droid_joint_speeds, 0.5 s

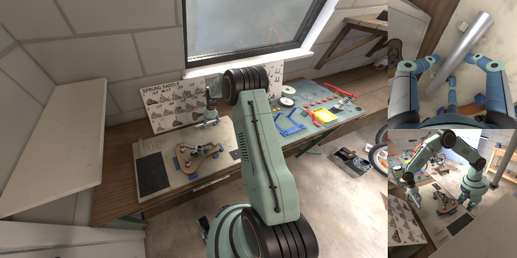R joints 13 47 80 2 46 163, 559 -133 36, -1 0 -100, -100 -5 1, 56, tips 0 -36 147, 31 18 147, -31 18 147. Torso joints 283. Base. Head -22 51. Camera 43 182 709, 59 -23 -77, -37 -93 0

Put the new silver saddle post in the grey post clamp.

[0.00, 0.00, 0.00, 0.00, 0.00, 0.00, 0.81, 0.000, 0.030, 0.000, -0.027, -0.015, 0.000, 0.027, -0.016, 0.000, 0.000, 0.000, 0.000, 0.000, 0.00, 0.00]
